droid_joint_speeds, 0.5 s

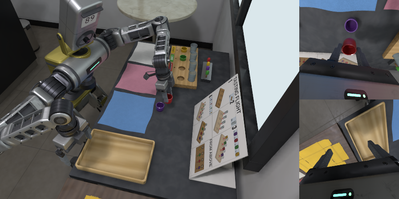R joints 146 84 -115 116 -70 115 -144, 305 -381 982, 0 0 -100, 0 100 0, 110. L joints 109 30 -101 103 92 -81 74, 470 89 891, 26 0 -97, -2 100 0, 44. Torso joints 272. Base. Camera 697 -627 1665, -28 62 -73, 90 43 1

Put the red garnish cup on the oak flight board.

[0.00, 0.00, 0.00, 0.00, 0.00, 0.00, 0.00, 0.00, 0.06, 0.59, -0.07, 0.27, -0.04, -0.05, -0.16, 0.63, 0.000, 0.000, 0.000, 0.000]
